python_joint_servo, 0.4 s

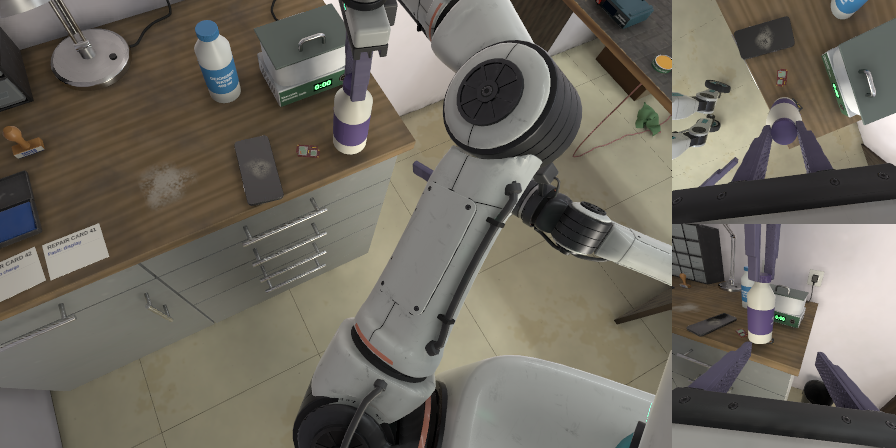R joints 71 15 -88 98 -156 31 -128, 514 205 118, 47 81 -35, 86 -50 0, 104. L joints 127 -11 128 68 45 81 -102, 537 382 201, 0 0 -100, 87 49 0, 40. Torso joints 390. Camera 50 269 765, 38 10 -92, 32 -95 3
right.servo_j([1.236, 0.255, -1.535, 1.717, -2.731, 0.537, -2.236])
right.gripper.move(0.104)
left.servo_j([2.225, -0.189, 2.240, 1.195, 0.783, 1.415, -1.780])
left.gripper.move(0.040)
torso.move(0.390)

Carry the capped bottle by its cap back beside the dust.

right.servo_j([1.238, 0.287, -1.539, 1.762, -2.739, 0.546, -2.222])
left.servo_j([2.297, -0.088, 2.176, 1.347, 0.723, 1.345, -1.989])
left.gripper.move(0.030)
